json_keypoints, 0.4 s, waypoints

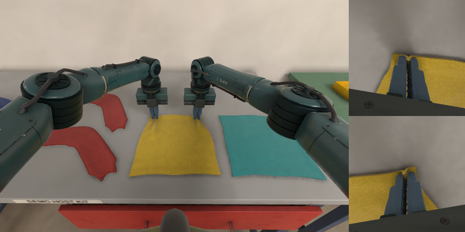R 621 -89 191, 1 0 -100, 0 -100 0, 4. L 624 80 190, 1 -1 -100, 0 -100 1, 4. Base. Head 0 41. Camera 112 0 636, 75 0 -66, 0 -100 0
{"right": {"points": [620.2, -89.6, 310.6, 621.1, -77.1, 190.6, 621.1, -101.0, 190.5]}, "left": {"points": [622.6, 81.8, 310.4, 623.6, 68.2, 190.6, 623.6, 92.1, 190.3]}, "base": [0.0, 0.0, 0.000], "head": [0.002, 0.720]}

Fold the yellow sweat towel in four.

{"right": {"points": [595.6, -89.8, 344.1, 608.8, -79.4, 224.9, 608.9, -99.4, 224.8]}, "left": {"points": [596.2, 82.1, 343.7, 607.8, 70.6, 224.4, 608.0, 90.6, 224.1]}, "base": [-0.1, 0.2, 0.000]}
